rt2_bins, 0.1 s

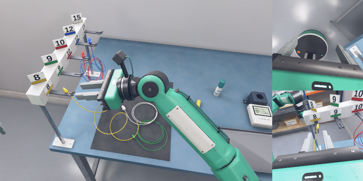R 387 -366 299, 58 76 -30, 79 -61 -3, 29. L 500 -25 121, 0 0 -100, 0 -100 0, 110. Camera 0 -321 733, 56 -32 -76, -47 -88 2

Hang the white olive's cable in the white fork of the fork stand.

0 126 116 123 123 142 124 187 128 128 128 128 128 128 0
